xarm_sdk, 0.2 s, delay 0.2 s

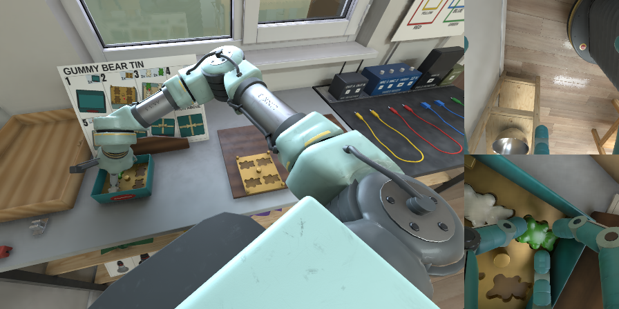R 581 49 33, 40 30 -87, 86 -44 25, 33, tips 0 -25 146, 18 10 145, -24 14 146. L 223 431 168, 0 0 -100, 30 -95 0, 142, tips 0 82 147, 71 -41 147, -71 -41 147. Base. Head -37 50. Camera 85 -44 525, 51 -39 -77, -61 -80 0
right.set_servo_cartesian([581.4, 48.6, 32.7, 164.0, -25.7, 70.3])
right.set_gripper_position(200)
right.move_thumb(0.0, -25.4, 145.9)
right.move_index(18.5, 10.2, 144.7)
right.move_middle(-23.8, 14.3, 146.0)
left.set_servo_cartesian([222.6, 431.0, 168.4, 179.8, 0.1, 17.3])
left.set_gripper_position(850)
left.move_thumb(0.0, 82.0, 146.6)
left.move_index(71.1, -41.1, 146.5)
left.move_middle(-71.1, -41.1, 146.5)
base.move(0.0, 0.0, 0.0)
head.move(-37.3, 50.1)

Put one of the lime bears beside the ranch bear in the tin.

right.set_servo_cartesian([580.8, 48.4, 39.8, 164.1, -25.5, 70.1])
right.set_gripper_position(242)
right.move_thumb(0.0, -33.0, 148.2)
right.move_index(17.9, 10.0, 144.6)
right.move_middle(-26.5, 14.9, 146.8)
left.set_servo_cartesian([222.8, 430.9, 168.3, 179.9, 0.1, 17.3])
